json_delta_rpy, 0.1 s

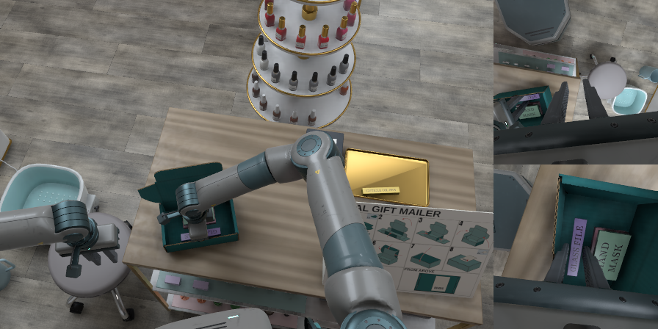R 519 20 19, 0 0 -100, 100 -3 0, 29. L 432 256 215, 0 0 -100, 5 100 0, 30. Base. Camera 34 -37 1339, 46 -8 -88, -20 -98 -1

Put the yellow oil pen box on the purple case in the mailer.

{"right": {"position": {"x": -0.3, "y": -2.6, "z": 18.9}}}
